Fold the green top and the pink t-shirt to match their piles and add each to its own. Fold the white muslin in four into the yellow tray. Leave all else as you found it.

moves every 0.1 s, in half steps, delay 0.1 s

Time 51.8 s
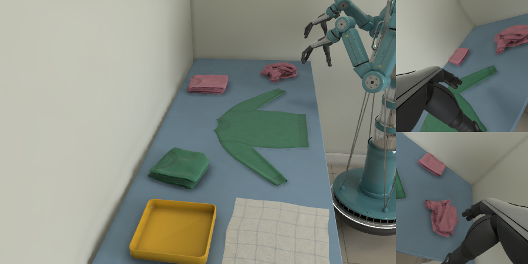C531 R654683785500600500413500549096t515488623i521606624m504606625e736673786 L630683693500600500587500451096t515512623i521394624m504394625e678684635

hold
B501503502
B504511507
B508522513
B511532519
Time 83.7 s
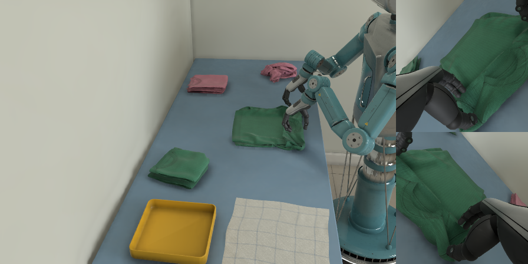C531 R605726672525597498403525508047t515516625i521578625m504578625e660701721 L594726618523597492593475474047t515485624i521422625m504422625e632704556

R493538487498492483500 L496538515497508485500
R499544489 L501544508
R502540494 L503538505
R503530497 L504530501500500500500
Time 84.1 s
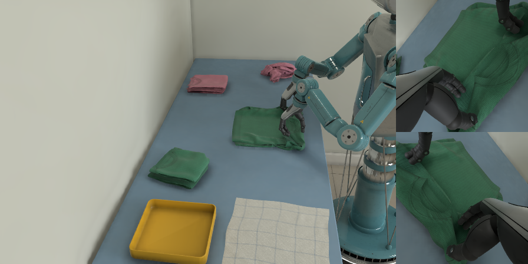C531 R604734669535594499406535503047t515516625i521578625m504578625e660702718 L594734621533594489589466471047t515485624i521422625m504422625e632704558

R502516501 L503518500
R500506500
hold
hold
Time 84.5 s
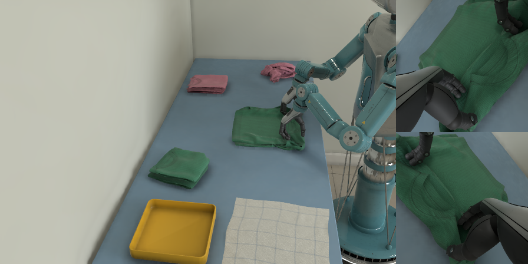C531 R604737669534594499406534503047t515516625i521578625m504578625e661703718 L594737621533594489589466471047t515485624i521422625m504422625e633705557

R506500499 L508500499
R514500498 L517500498
R521500496 L524500496m501500500
R525500494 L528500494
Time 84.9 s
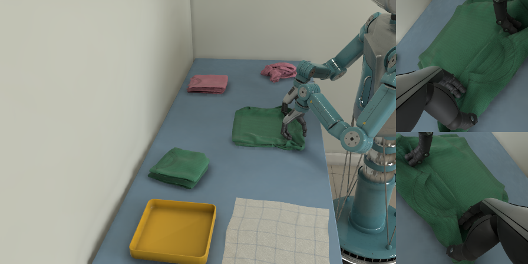C531 R606737668534594499406534503047t515516625i521578625m504578625e662703719 L597737620533594489589466471047t515485624i521422625m504422625e635706556

R528498494 L531500494
R529498495 L532498495
R531498497 L532496495m499500500
R529498495 L532496495
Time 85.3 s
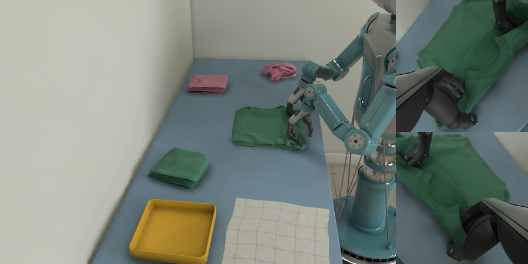C531 R613737667534594499406534503047t515516625i521578625m504578625e666705719 L605737619532594489589466471047t515485624i521422625m504422625e638707554

R527496496 L527496496
R519496495 L518496497
R513498497 L510498498
R504500498
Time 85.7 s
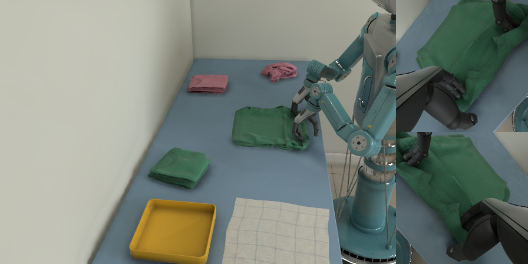C531 R617736667534594499406534503047t515516625i521578625m504578625e668705720 L608736618532594489589466471047t515485624i521422625m504422625e640708553

R500500500
hold
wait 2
R507500498 L508502499
R517502495 L517502498
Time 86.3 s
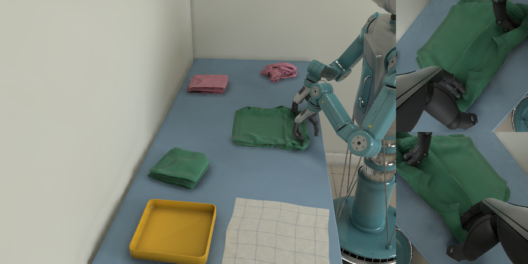C531 R617736666534594499406534503047t515516625i521578625m504578625e668705720 L609736618533594489589466471047t515485624i521422625m504422625e641708553

R526502493 L527504499
R532502492e513502506 L532504498
R535502492 L538504495
R539504493 L539502493e518502484
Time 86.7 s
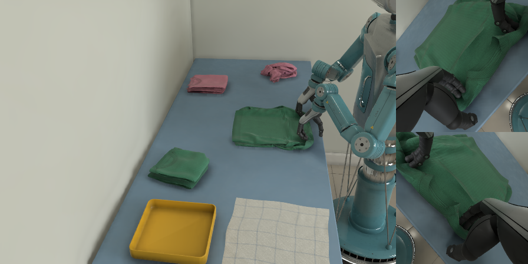C531 R623736665534594499406534503047t515516625i521578625m504578625e671706721 L615737618532594489589466471047t515485624i521422625m504422625e644709551

R539504493 L539502493e518500484
R539504493 L539502493e518502487
R539504493 L539504493
R538502495 L539502493
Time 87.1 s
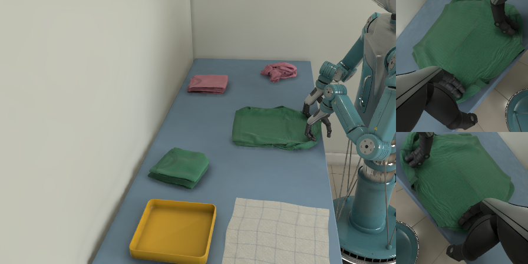C531 R631737663534594499406534503047t515516625i521578625m504578625e676707721 L623737616532594489589466471047t515485624i521422625m504422625e648709548

R536500493 L538500495
R536500493 L535500495
R529502495 L528502494
R521502496 L519500495
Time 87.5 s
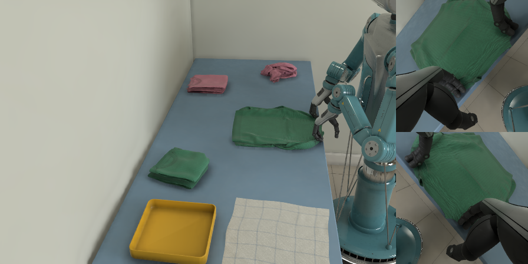C531 R639737662534594499406534503047t515516625i521578625m504578625e680708722 L631737615532594489589466471047t515485624i521422625m504422625e652710546

R511500499 L513500497
hold
R500500500
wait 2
R498488506 L494488495
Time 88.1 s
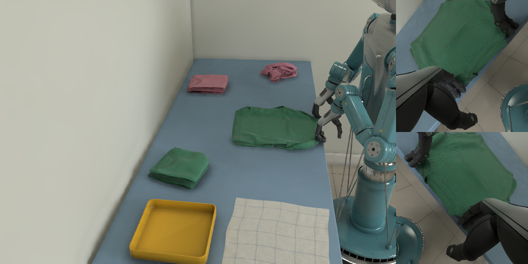C531 R640737662534594499406534503047t515516625i521578625m504578625e681708722 L632737615533594489589466471047t515485624i521422625m504422625e653710546

R494476513500498503500 L490478490502502501500
R489468520 L486468486502504504500
R487464523500496503500 L481464482502504504500
R481464531499494504500 L471464479502506504500
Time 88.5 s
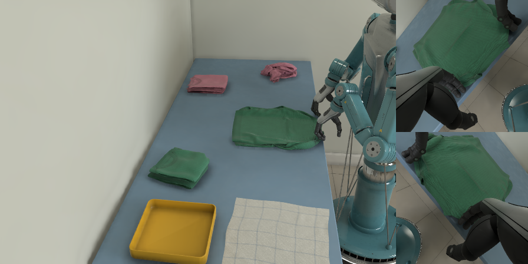C531 R639732665533595499406533502047t515516625i521578625m504578625e679707724 L629732612531595489589468469047t515485624i521422625m504422625e651709544

R471468539499490507500 L458468476502510507500
R459474544500484510500 L446472472504514508500
R450478549498480512500 L436478471505518509500
R443482552497480510500 L429484474505520509500
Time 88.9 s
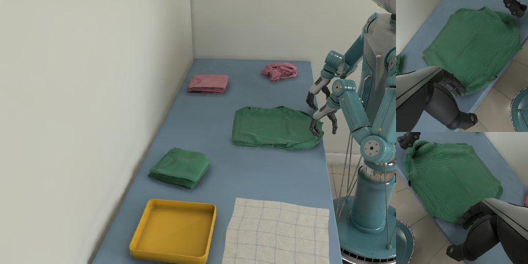C531 R632726673527596501404527493047t515516625i521578625m504578625e678701733 L620726607525596489588473461047t515485624i521422625m504422625e645704538

R440486552498480509500 L426486477505520509500
R437488549498480509500 L425488478507520508500
R435490545497482510500 L424490480507520508500
R432492543497482510500 L421492483505518509500
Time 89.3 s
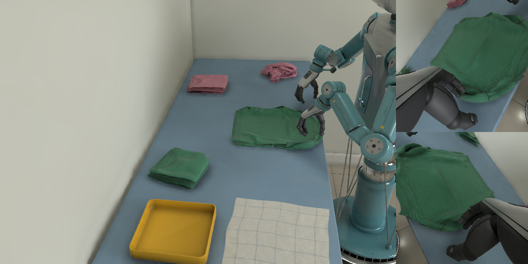C531 R619723684520598503404521479047t515516625i521578625m504578625e677694741 L604723602518598490582480447047t515485624i521422625m504422625e641697531

R431494542498482512500 L420492487505518509500
R429494538498482512500 L421494493505518509500
R427496533497482510500 L421496496505518509500
R425498527498480509500 L419498502507520508500
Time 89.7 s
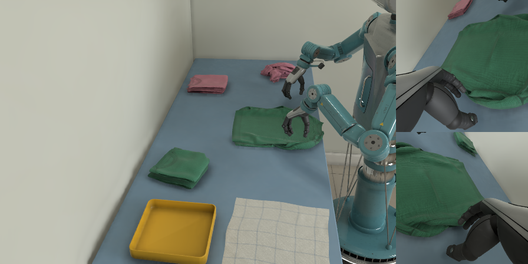C531 R604722692513599504407513466047t515516625i521578625m504578625e673690744 L587722600510599492576487436047t515484624i521422625m504422625e635693530

R421498521498478509500 L420500507505522507500
R421502516497476507500 L422504511505524507500
R421506516497476507500 L422506514505524504500
R422510514498476506500 L422510514505524504500
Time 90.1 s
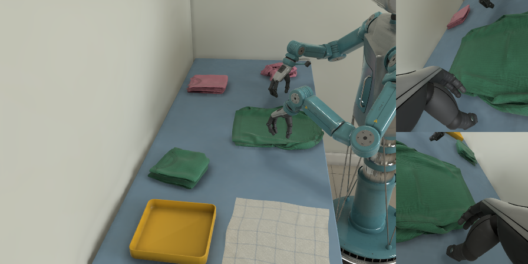C531 R585722697506600503414507449047t515516625i521578625m504578625e664688741 L568722602505600495563493423047t515484624i521422625m504422625e627691535

R422514514496476505500 L422514514505524504500
R423516513496476505500 L423518515505524504500
R427518514498478506500 L426520515505522504500
R433518513499480504500 L433520516503520503500
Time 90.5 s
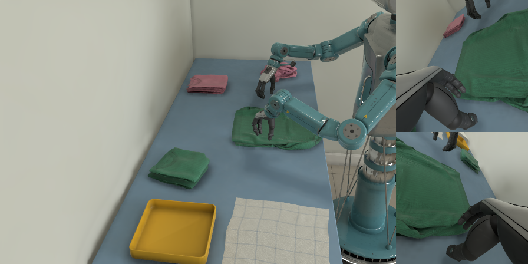C531 R570725699503600501423503436047t515516625i521578625m504578625e652685735 L554725605503600497550496414047t515484624i521422625m504422625e618688545

R439520512497482503500 L440520514502518504500
R446518510497484503500 L447518511502516504500
R454516509500486503500 L454518509503514503500
R464512507500488503500 L462514508502512501500
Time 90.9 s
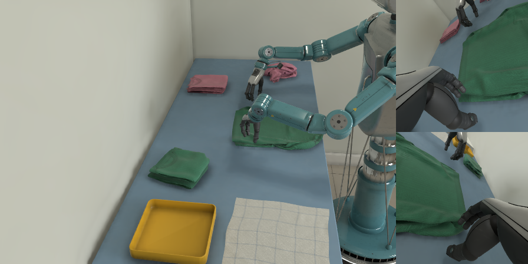C531 R558729701501600500432501427047t515516625i521578625m504578625e641681727 L541729608501600499539499408047t515484624i521422625m504422625e611683555

R471512507500492503500 L471512507502510501500
R483508505 L485506506
R493502502500498500500
L498500499
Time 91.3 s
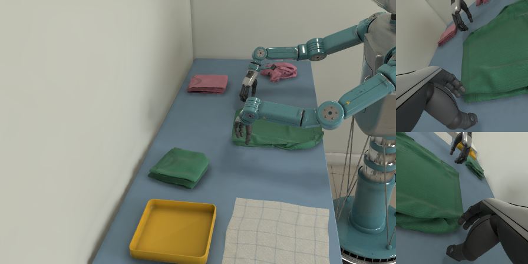C531 R553731703500600500436500423047t515516625i521578625m504578625e636678722 L537731610500600500534500406047t515484624i521422625m504422625e608680560

hold
hold
R502506494 L498508499497504500500
R503512490504500498500 L497516497496510499500
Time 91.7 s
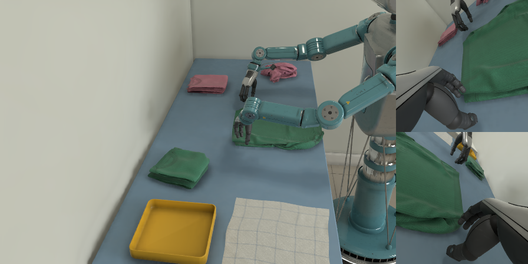C531 R553731702500600500436500423047t515516625i521578625m504578625e636678722 L536732609500600500533499406047t515484624i521422625m504422625e607680561

R503520487505500497500 L495522496496514499500
R503524487505500497500 L495526496494516498500
R502528491 L497526497494514498500
R501528496503500497500 L500524500496510499500
